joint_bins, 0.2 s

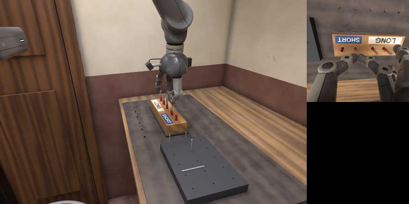R joints 13 53 16 95 -20 39 -93, 638 23 134, 0 12 -99, 3 99 12, 0, tips 0 -12 175, 30 95 176, 0 9 178, -30 95 176. Torso joints 924. Camera 399 -584 397, 24 89 -40, 96 -27 -3

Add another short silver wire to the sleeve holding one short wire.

127 133 127 127 128 123 130 0 128 124 129 128 128 128 128 135 131 128 128 128 128
